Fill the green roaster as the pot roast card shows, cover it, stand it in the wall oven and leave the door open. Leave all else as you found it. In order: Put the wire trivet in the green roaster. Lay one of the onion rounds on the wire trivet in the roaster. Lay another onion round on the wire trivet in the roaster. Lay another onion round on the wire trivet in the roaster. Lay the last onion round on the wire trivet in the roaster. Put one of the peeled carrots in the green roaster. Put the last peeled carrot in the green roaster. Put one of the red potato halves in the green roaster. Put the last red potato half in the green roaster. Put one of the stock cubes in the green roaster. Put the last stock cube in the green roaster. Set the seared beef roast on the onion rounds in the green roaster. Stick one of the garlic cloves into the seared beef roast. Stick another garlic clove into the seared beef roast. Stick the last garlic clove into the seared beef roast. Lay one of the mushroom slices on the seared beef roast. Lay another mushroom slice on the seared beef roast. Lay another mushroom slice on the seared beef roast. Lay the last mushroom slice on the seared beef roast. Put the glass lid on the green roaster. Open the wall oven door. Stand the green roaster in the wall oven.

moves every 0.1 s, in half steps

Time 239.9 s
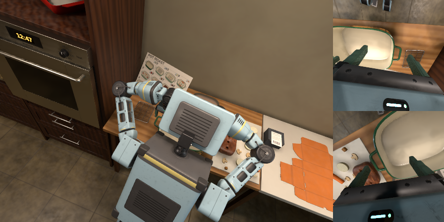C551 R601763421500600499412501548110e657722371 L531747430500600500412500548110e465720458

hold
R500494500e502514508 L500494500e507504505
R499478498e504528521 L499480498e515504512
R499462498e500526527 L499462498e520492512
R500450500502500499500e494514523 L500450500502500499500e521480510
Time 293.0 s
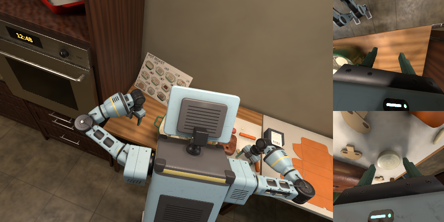C551 R668801395469594484545500411077e704736330 L485767437495600494423500564060e425732401

R500516500500500500497
hold
R500500500
R500500500500500500497
hold
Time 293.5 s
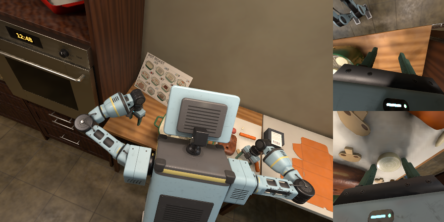C551 R668802395469594484545500411071e704736331 L485767437495600494423500564060e425732401

R500500500500500500497
hold
R500500500500500500497
hold
R500500500500500500497
hold
R500500500500500500497
hold
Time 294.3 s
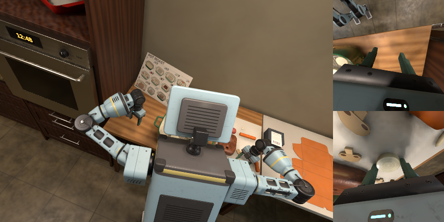C551 R668802395469594484545499411062e704736331 L485767437495600494423500564060e425732401

hold
hold
R500484500
R496464500
R480436506500498500500
R463418513500496500500
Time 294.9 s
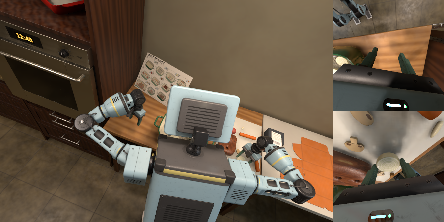C551 R667795395469594484545500411062e704736330 L485767437495600494423500564060e425732401

R434420521500494500500
R410436529500494500500
R394450535500492500500
R388458535500492502500e495512615
R386462535500492502500e482504626
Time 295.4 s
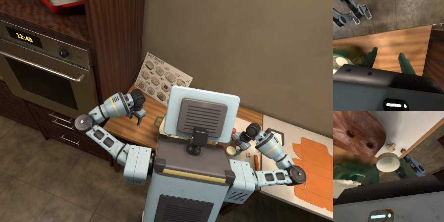C551 R640777404471594482551500414062e705739352 L485767437495600494423500564060e425732401

R386466535500492500500e473500631
R385472538500492500500e461502634
R385478538500492502500e448498629
R383482538500492502500e434494626
R383488536500492502500e421492619
